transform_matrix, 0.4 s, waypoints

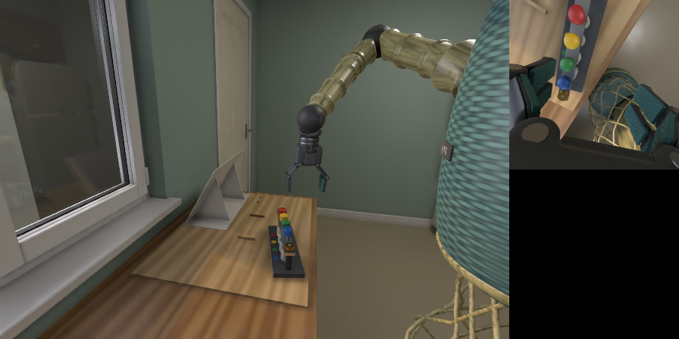R 503 -265 264, 1 1 -100, -91 -41 -1, 100. Base. Camera 332 539 563, 39 -88 -28, -91 -41 1
matrix: 0.410 -0.912 0.012 0.503 -0.912 -0.410 0.006 -0.265 0.000 -0.014 -1.000 0.264; gripper: 0.100
base: 0.000 0.000 0.000

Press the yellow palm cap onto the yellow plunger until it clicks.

matrix: 0.409 -0.912 0.002 0.502 -0.912 -0.409 -0.001 -0.265 0.001 -0.001 -1.000 0.263
base: 0.000 0.000 -0.001
